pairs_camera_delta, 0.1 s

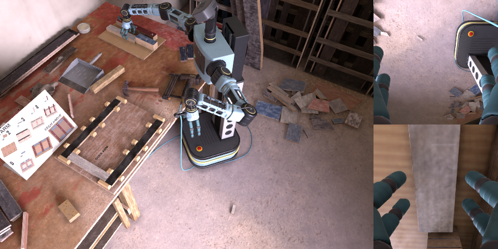R -448 -693 2402, -8 54 84, 55 -68 48, 65, tips 19 -40 131, 19 41 131, -19 41 131, -19 -41 131. L 24 0 1654, 1 59 81, -32 -77 56, 112, tips 19 66 131, 19 -66 131, -19 -66 131, -19 66 131. Base. Camera 2382, -1 -59 -81

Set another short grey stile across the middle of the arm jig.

R: position x=+0 y=+4 z=+5 rotation rx=+0.1 ry=-0.1 rz=+0.0 grip=+1 thumb thumb_x=+0 thumb_y=+0 thumb_z=+0 index index_x=+0 index_y=+0 index_z=+0 middle middle_x=+0 middle_y=+0 middle_z=+0 ring ring_x=+0 ring_y=+0 ring_z=+0 | L: position x=+0 y=+0 z=+0 | base forward=+0 left=+0 turn_left=+0.0
